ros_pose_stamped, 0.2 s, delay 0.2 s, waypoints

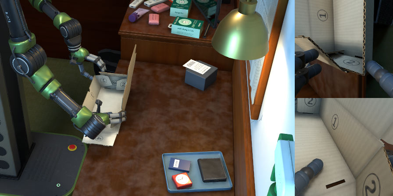R 436 -105 728, 51 79 -34, 85 -39 35, 60, tips 0 -39 145, 12 38 146, -12 38 147. L 310 98 790, 74 -20 -64, -63 12 -77, 66, tips 0 41 146, 12 -44 147, -12 -40 147. Base. Camera 697 -1549 1955, -7 79 -61, 99 12 4
right_pose: {position: {x: 0.4362, y: -0.1046, z: 0.7279}, orientation: {x: -0.630, y: -0.523, z: -0.546, w: 0.174}}
right_gripper: {position: 0.0599}
right_thumb: {thumb_x: 0.0000, thumb_y: -0.0388, thumb_z: 0.1454}
right_index: {index_x: 0.0115, index_y: 0.0381, index_z: 0.1465}
right_middle: {middle_x: -0.0115, middle_y: 0.0382, middle_z: 0.1468}
left_pose: {position: {x: 0.3103, y: 0.0983, z: 0.7901}, orientation: {x: -0.569, y: 0.705, z: -0.343, w: 0.249}}
left_gripper: {position: 0.0657}
left_thumb: {thumb_x: 0.0000, thumb_y: 0.0411, thumb_z: 0.1457}
left_index: {index_x: 0.0115, index_y: -0.0438, index_z: 0.1467}
left_middle: {middle_x: -0.0115, middle_y: -0.0397, middle_z: 0.1466}
base: {forward: 0.0000, left: 0.0000, turn_left: 0.000}

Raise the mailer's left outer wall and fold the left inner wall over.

right_pose: {position: {x: 0.4347, y: -0.1043, z: 0.7199}, orientation: {x: -0.630, y: -0.532, z: -0.543, w: 0.161}}
right_gripper: {position: 0.0682}
right_thumb: {thumb_x: 0.0000, thumb_y: -0.0490, thumb_z: 0.1461}
right_index: {index_x: 0.0115, index_y: 0.0349, index_z: 0.1458}
right_middle: {middle_x: -0.0115, middle_y: 0.0378, middle_z: 0.1467}
left_pose: {position: {x: 0.3282, y: 0.0899, z: 0.7812}, orientation: {x: -0.511, y: 0.777, z: -0.312, w: 0.191}}
left_gripper: {position: 0.0643}
left_thumb: {thumb_x: 0.0000, thumb_y: 0.0408, thumb_z: 0.1457}
left_index: {index_x: 0.0115, index_y: -0.0397, index_z: 0.1467}
left_middle: {middle_x: -0.0115, middle_y: -0.0399, middle_z: 0.1468}
base: {forward: 0.0005, left: -0.0004, turn_left: 0.000}
